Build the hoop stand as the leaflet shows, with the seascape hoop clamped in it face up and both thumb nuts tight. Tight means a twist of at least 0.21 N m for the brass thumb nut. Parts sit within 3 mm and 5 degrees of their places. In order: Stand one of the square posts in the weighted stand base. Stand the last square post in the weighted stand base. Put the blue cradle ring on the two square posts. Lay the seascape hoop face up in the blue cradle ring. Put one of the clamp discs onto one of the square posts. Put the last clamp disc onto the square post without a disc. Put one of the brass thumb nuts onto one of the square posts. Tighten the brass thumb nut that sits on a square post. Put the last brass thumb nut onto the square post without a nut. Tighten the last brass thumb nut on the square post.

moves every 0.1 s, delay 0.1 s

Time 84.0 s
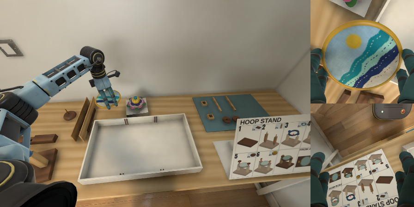C546 R604579257500600499406500535112t519434631i519566631m481566631r481434631e622557190 L438616372501600500554499416112t519567630i519432630m481433630r481567630e405568309 E520546

B447536548
B449535545
B452533542
B456530539
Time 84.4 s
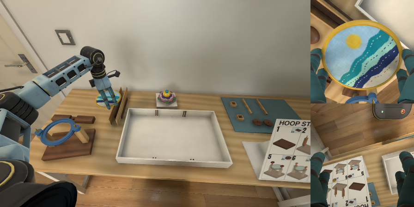C546 R604579257500600499406500535112t519434631i519566631m481566631r481434631e621557190 L438616372501600500554499416112t519567630i519432630m481433630r481567630e404568309 E520546

B460527536
B464525532
L502499499500500501500 B469523528
B474519524
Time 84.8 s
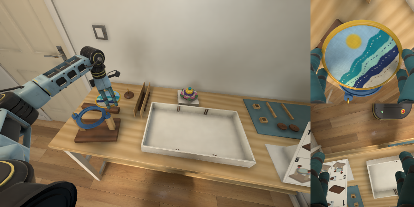C546 R604579257500600500406500535112t519434631i519566631m481566631r481434631e621557190 L438616373501600500554500416112t519567630i519432630m481433630r481567630e403568308 E520546

B478516520
B483512515
B488509511
B493505507
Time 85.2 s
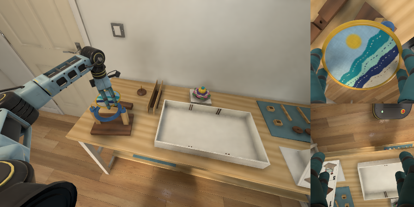C546 R604578257500600500406500535112t519434631i519566631m481566631r481434631e620557191 L438616373500600500554500416112t519567630i519432630m481433630r481567630e402568307 E520546

hold
hold
L501507498
L500515496499499501500
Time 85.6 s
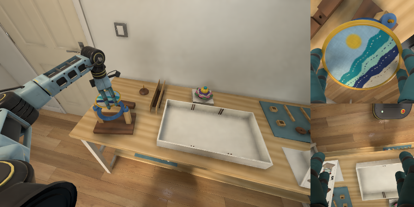C546 R604579257499600500406500535112t519434631i519566631m481566631r481434631e619557190 L438616372500600500554500416112t519567630i519432630m481433630r481567630e400568306 E520546

L498524493498499501500
L498529493497499501500
L499527495
L499522497498499500500
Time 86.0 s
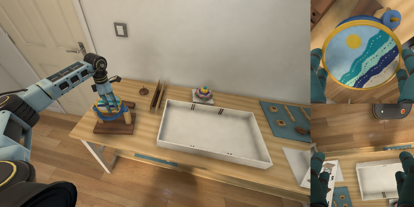C546 R604579257500600500406500535112t519434631i519566631m481566631r481434631e619557190 L437624371499600497555498417112t519567630i519432630m481433630r481567630e400570306 E520546

L500513498
hold
hold
Lr500482505
